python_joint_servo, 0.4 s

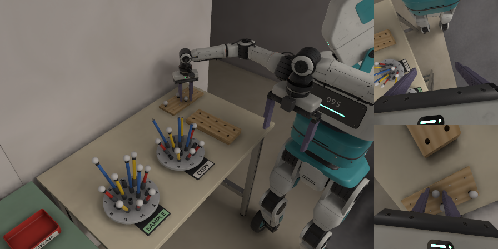R joints 115 114 -117 74 -99 84 -99, 180 -727 33, -1 0 -100, 89 -46 0, 42. L joints 128 7 -93 84 -52 96 -102, 372 -29 356, 0 0 -100, 0 100 0, 128. Torso joints 395. Base. Camera 1049 285 988, -50 -57 -65, -75 66 0
right.servo_j([2.014, 1.988, -2.036, 1.296, -1.730, 1.474, -1.736])
right.gripper.move(0.042)
left.servo_j([2.239, 0.119, -1.617, 1.459, -0.914, 1.676, -1.781])
left.gripper.move(0.128)
torso.move(0.395)
base.move(0.000, 0.000, 0.000)

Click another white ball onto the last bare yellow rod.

right.servo_j([2.014, 1.989, -2.033, 1.293, -1.726, 1.476, -1.741])
right.gripper.move(0.002)
